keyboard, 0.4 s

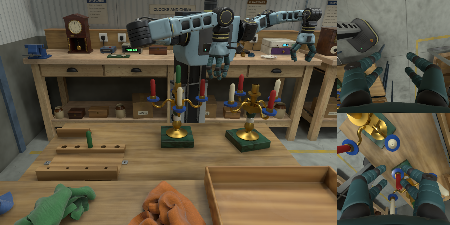R 201 261 941, 2 100 -1, -56 1 -83, 30, tips 18 -23 131, 19 24 131, -19 23 131, -19 -23 131. L 718 263 1291, 0 100 0, 99 0 -14, 52, tips 19 34 131, 19 -34 131, -19 -34 131, -19 34 131. Base. Camera 574, 0 42 91, 100 -1 0

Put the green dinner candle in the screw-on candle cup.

R> a80 r41 s33 z2 index 0 1 0 ring 0 -1 0 L> a1 x1
